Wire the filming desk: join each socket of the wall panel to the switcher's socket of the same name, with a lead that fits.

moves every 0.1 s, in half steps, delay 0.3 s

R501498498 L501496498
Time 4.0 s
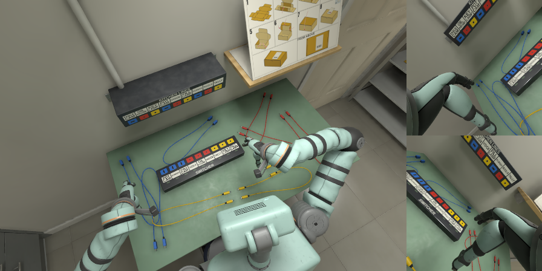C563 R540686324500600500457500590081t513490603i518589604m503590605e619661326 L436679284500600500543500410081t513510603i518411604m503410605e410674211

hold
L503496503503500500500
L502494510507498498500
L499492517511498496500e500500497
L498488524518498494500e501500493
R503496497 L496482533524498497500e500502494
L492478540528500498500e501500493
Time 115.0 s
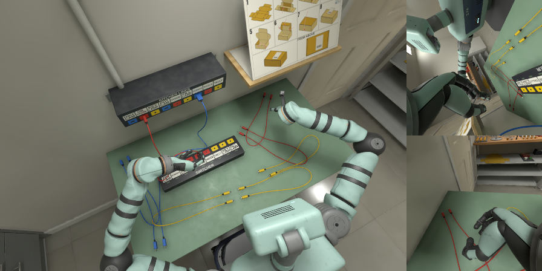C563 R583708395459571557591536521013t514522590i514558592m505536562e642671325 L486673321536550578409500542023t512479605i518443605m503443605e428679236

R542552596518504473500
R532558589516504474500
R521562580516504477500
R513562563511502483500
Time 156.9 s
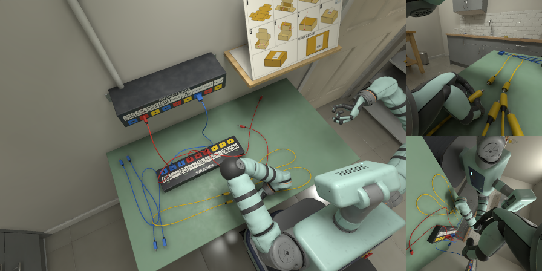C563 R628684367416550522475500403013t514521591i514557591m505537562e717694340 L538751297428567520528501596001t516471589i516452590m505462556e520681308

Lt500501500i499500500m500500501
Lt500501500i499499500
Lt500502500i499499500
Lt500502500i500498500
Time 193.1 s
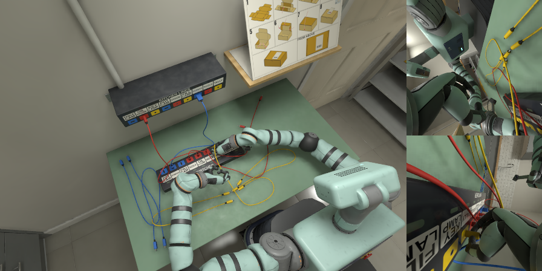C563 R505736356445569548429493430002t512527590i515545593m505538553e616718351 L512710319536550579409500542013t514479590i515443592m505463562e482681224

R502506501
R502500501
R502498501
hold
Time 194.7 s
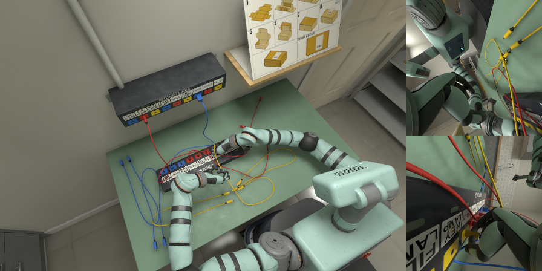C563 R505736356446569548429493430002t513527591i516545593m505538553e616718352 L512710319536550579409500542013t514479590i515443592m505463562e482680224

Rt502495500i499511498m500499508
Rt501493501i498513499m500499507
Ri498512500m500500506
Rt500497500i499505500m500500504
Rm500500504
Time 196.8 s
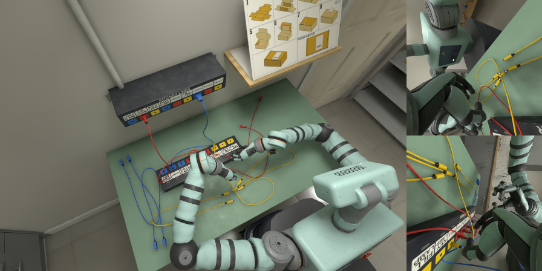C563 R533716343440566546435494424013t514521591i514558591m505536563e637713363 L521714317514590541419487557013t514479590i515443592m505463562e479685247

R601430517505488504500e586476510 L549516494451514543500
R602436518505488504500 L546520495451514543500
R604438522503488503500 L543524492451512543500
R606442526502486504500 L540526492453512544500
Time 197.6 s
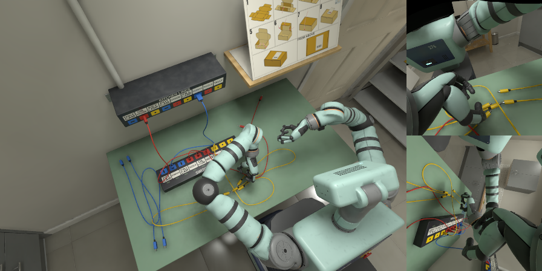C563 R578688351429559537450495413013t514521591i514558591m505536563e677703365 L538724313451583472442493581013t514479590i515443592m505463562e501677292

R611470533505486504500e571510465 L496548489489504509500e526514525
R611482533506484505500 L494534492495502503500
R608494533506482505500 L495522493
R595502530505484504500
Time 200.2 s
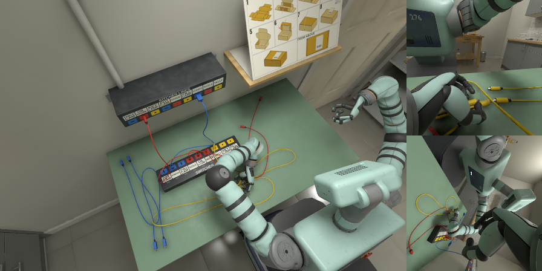C563 R628683367416550522475500403013t514521591i514558591m505536563e709709349 L531745306436567461448499585013t514479590i515443592m505463562e505682298

L455498470
L465494476
L492488494
L524480512
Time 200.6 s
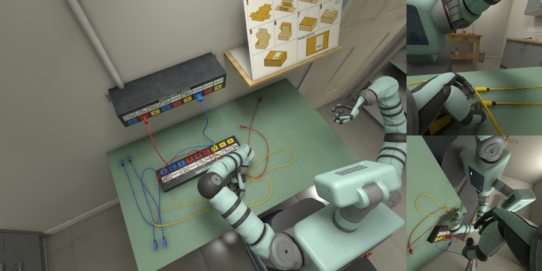C563 R628683367416550522475500403013t514521591i514558591m505536563e709709348 L521746300436567461448499585013t514479590i515443592m505463562e499680291

L545476524
L554476529
L560476532
L558478533
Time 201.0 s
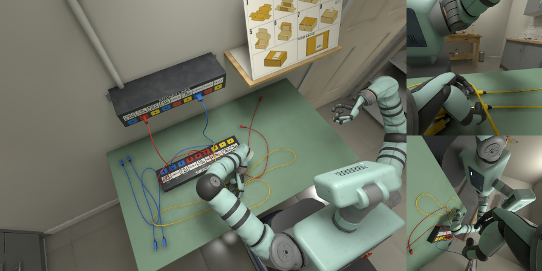C563 R628683367416550522475500403013t514521591i514558591m505536563e709709349 L524743302436567461448499585013t514479590i515443592m505463562e501679293

L546482526
L533486517
L518492507
hold
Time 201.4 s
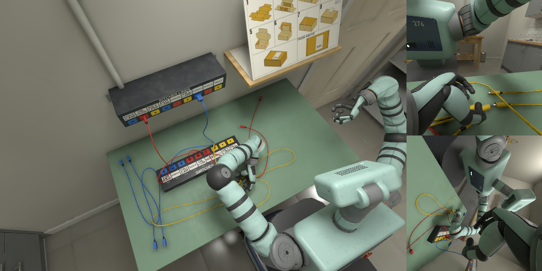C563 R628683367416550522475500403013t514521591i514558591m505536563e709709349 L536738309436566461448499585013t514479590i515443592m505463562e510678301

hold
hold
hold
L489506491500502500500
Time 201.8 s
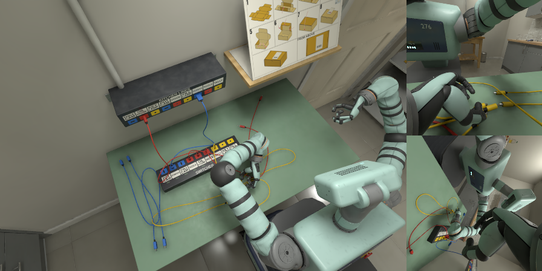C563 R628683367416550522475500403013t514521591i514558591m505536563e709709349 L539738311436567461448500585013t514479590i515443592m505463562e511678302

L477516484
L465530476500504497500
L458540472
L462538476500504500500
L476532482
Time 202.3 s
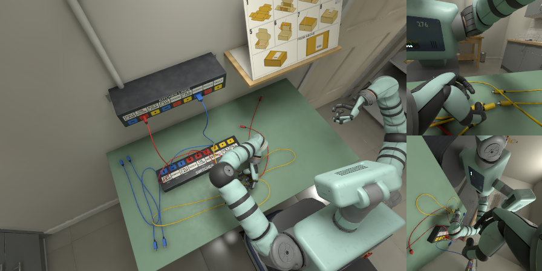C563 R628683367416550522475500403013t514521591i514558591m505536563e709709349 L535741309436567462449500586013t514479590i515443592m505463562e508680300

L488524490
L494518495
L491516498m500500504
R493498502 Lm500500505
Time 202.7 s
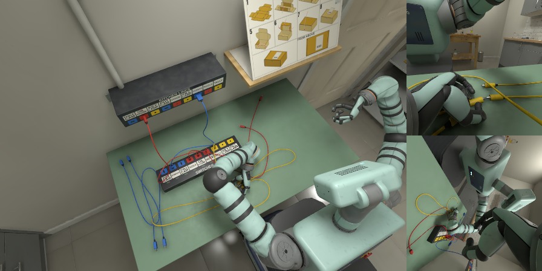C563 R628683367416550522475500403013t514521591i514558591m505536563e709709348 L529748304436567463451501587013t514479590i515443592m505463560e504683298

hold
Lm500500506
Lm499500507
Lm499500508
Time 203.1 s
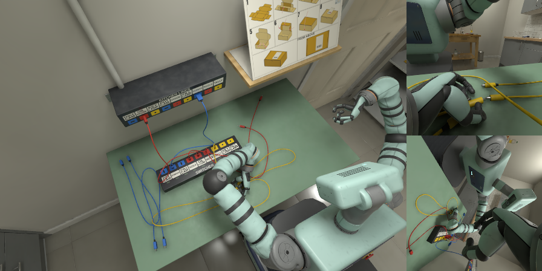C563 R628683366416550522475500403013t514521591i514558591m505536563e708709349 L529749304437568464451501587013t514479590i515443592m506464557e504684297

L494510500m499500509
L496504502
L503502505499500504500m500499508
L514502509m500498508
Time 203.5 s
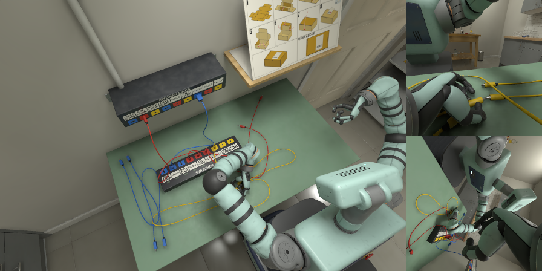C563 R628683367416550522475500403013t514521591i514558591m505536563e709709349 L529749304437569464451501587012t514479590i515443592m505464558e504683297

L524502512m500497507
L530502514
L530500514
L527494512
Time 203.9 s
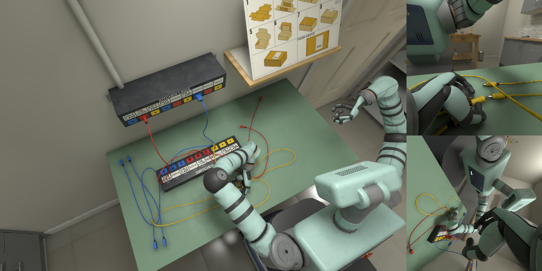C563 R628683367416550522475500403013t514521591i514558591m505536563e709709349 L531748306437568464451501587012t514479590i515443592m505464563e506684300

L521474510m500499503
L515454504m500501496
L510452501m500501495
L506462500m500501495
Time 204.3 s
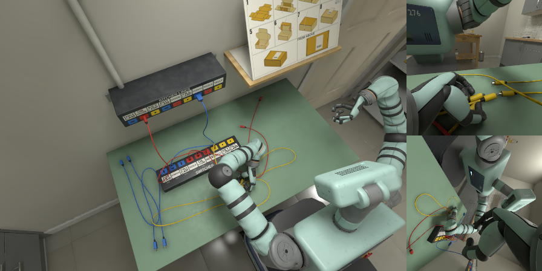C563 R628684367416550522475500403013t514521591i514558591m505536563e709709349 L537747310436567463451501587014t514479591i515443592m505462568e511683303

L503478500
hold
hold
hold
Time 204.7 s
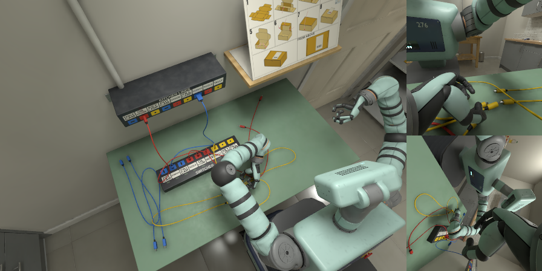C563 R628683367416550522475500403013t514521591i514558591m505536563e709709349 L539738310436567464451500587013t514479591i515443592m505463563e512677302

L498490496501500498500
L497478497505498497500
L493460496513496487500
L487444497524492478500
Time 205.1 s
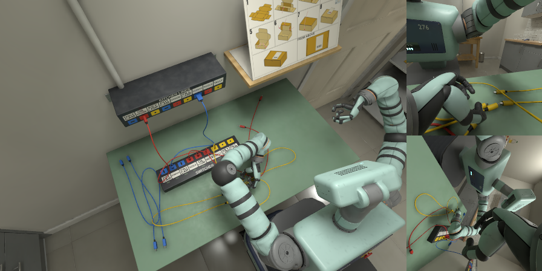C563 R628683367416550522475500403013t514521591i514558591m505536563e709709349 L539737311436567463451500587013t514479591i515443592m505463563e512677302

L480430496534490469500
L473422495541488461500
L467422496543486458500
L464426496546486458500
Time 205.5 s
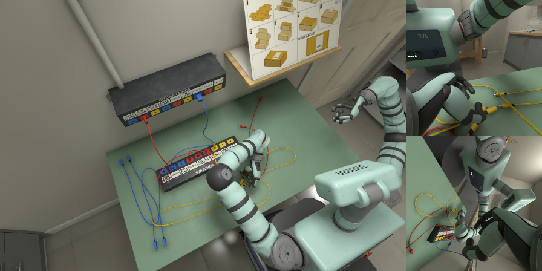C563 R628683367416550522475500403013t514521591i514558591m505536563e709709349 L538728311446579471447494584013t514479591i515443592m505463563e503670291

L461428496547486456500
L460432498546486455500
L460436498544486456500
L461442496546484458500
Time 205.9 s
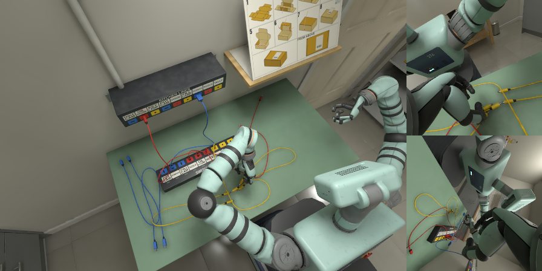C563 R628683367416550522475500403013t514521591i514558591m505536563e709709349 L531712311477597500435485574013t514479591i515443592m505463563e489667267

L461446496547484456500
L463450495547486456500
L466454497546486458500
L470460498546486458500
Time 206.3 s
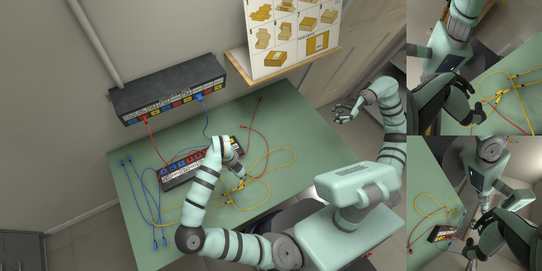C563 R628683367416550522475500403013t514521591i514558591m505536563e709709349 L524698312509593535422485560013t514479591i515443592m505463563e483671244

L476466498541488461500
L483474496535490467500
L490482497526492475500
L494490498516496484500
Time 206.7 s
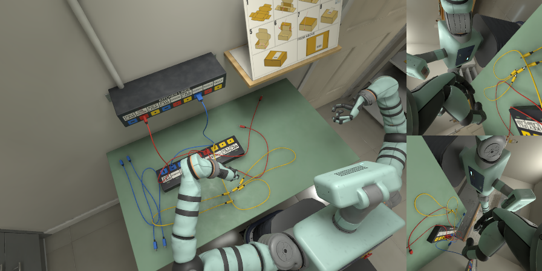C563 R627683367416550522475500403013t514521591i514558591m505536563e709709349 L517688313530568567412493547013t514479591i515443592m505463563e484675226

L498494499
L501496498501500498500
hold
hold
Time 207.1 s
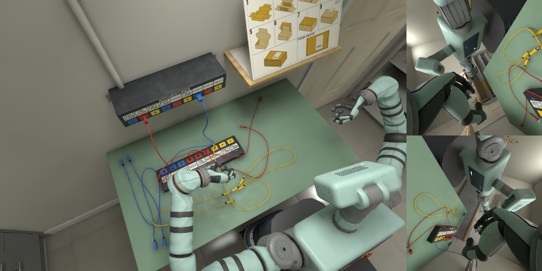C563 R627683367416550522475500403013t514521591i514558591m505536563e709709349 L514684313536550579409500542013t514479591i515443592m505463563e485675220

hold
hold
L503498500
hold
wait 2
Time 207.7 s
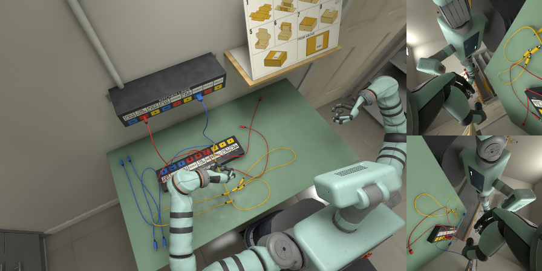C563 R627683367416550522475500403013t514521591i514558591m505536563e709709349 L515684313536550579409500542013t514479591i515443592m505463563e485675220

B495500500
B483500500
B469500500
B462500500
B464500500
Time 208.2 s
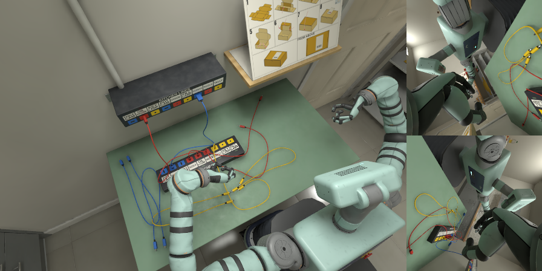C563 R628684366416550522475499403013t514521591i514558591m505536563e710709346 L515685313536551578409500542013t514479591i515443592m505463563e486675217

B477500500
hold
L492508519498500499500
hold
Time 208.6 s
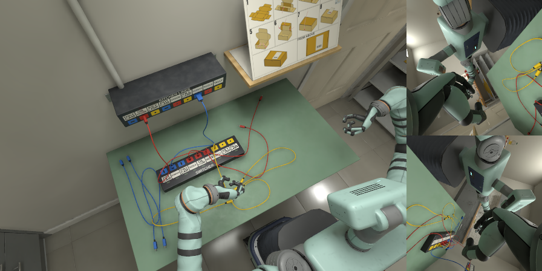C563 R636682349416550522475501403013t514521591i514558591m505536563e716709333 L523683296536550579409499542013t514479591i515443592m505463563e493675204

hold
hold
hold
hold
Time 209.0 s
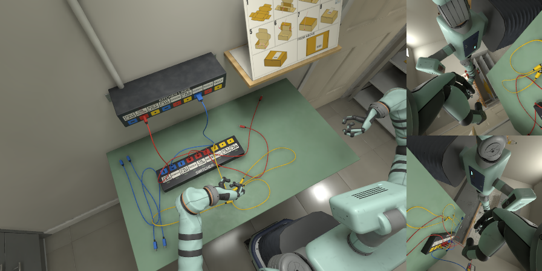C563 R634684353416551522475499403013t514521591i514558591m505536563e716709333 L521685299536550578409501542013t514479591i515443592m505463563e492675204

hold
hold
hold
R492500491510498501500
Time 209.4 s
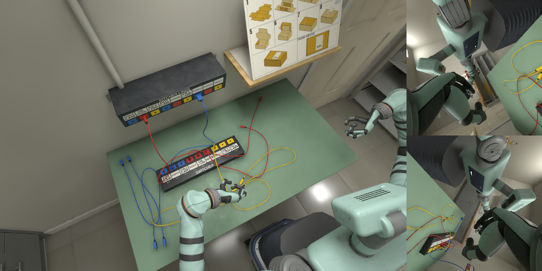C563 R635683351416550522475500403013t514521591i514558591m505536563e716709333 L522684297536550579409500542013t514479591i515443592m505463563e492675204

R478508486522496502500
R457516480536490504500
R439524473550486506500
R426526467560480503500
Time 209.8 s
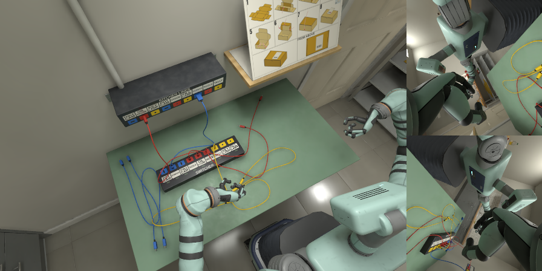C563 R633684350416549524476505403013t514521591i514558591m505536563e716709333 L522684297536550579409500542013t514479591i515443592m505463563e493675204

R419526463565474500500
R417526462565470500500e449488536
R416528463565468500500
R419528466565466497500
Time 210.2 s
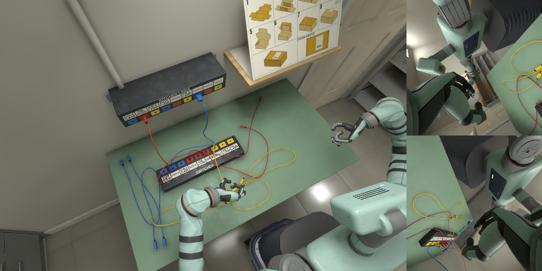C563 R618689345411536529487542410013t514521591i514558591m505536563e710708338 L522684298536550579409500542013t514479591i515443592m505463563e492675204

R422526468564464496500
R425526468562462497500
R426526470562462497500
R429524472562460497500
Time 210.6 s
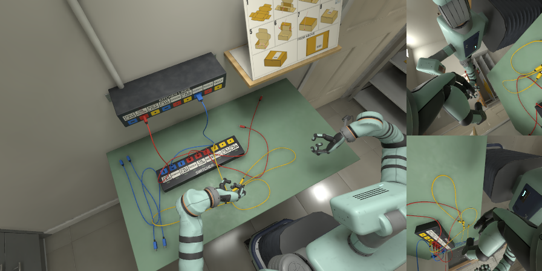C563 R597697336404523518510583446013t514521591i514558591m505536563e696704346 L522684298536550579409500542013t514479591i515443592m505463563e492675204

R431524473561460496500
R432524475561460496500
R437524476559458498500
R441526477558458496500
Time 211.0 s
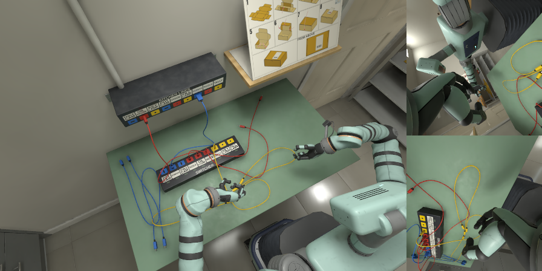C563 R583702330402520501520597488013t514521591i514558591m505536563e681698350 L522684297536550579409500542013t514479591i515443592m505463563e492675204

R443526478558458496500
R443524478558456496500
R444524479559456495500
R447524482559456495500
